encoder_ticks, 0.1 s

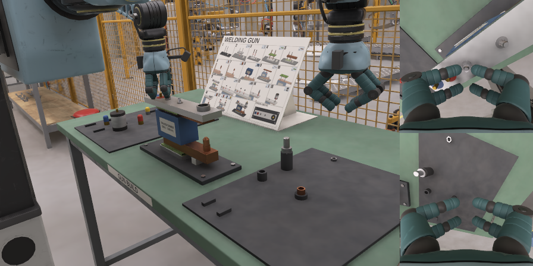R joints 89 73 -97 100 -92 82 -82, 461 -384 165, 0 0 -100, 32 -95 0, 18, tips 19 -17 109, 19 17 109, -19 17 109, -19 -17 109. L joints 93 34 -106 129 -97 77 -31, 318 68 149, 0 0 -100, -59 -81 0, 12, tips 19 14 109, 19 -14 109, -19 -13 108, -19 13 108. Torso joints 804. Base. Camera -129 -778 381, 52 79 -33, 81 -58 -9
3058,2884,945,3181,1004,2979,1112,18,19,-17,109,19,17,109,-19,17,109,-19,-17,109,3106,2433,840,3511,940,2926,1696,12,19,14,109,19,-14,109,-19,-13,108,-19,13,108,804,0,0,2048

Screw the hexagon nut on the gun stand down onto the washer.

3057,2883,945,3180,1004,2978,1111,18,19,-17,109,19,17,110,-19,17,110,-19,-17,109,3082,2411,863,3502,934,2944,2086,12,19,14,109,19,-15,109,-19,-14,109,-19,13,108,804,0,0,2048
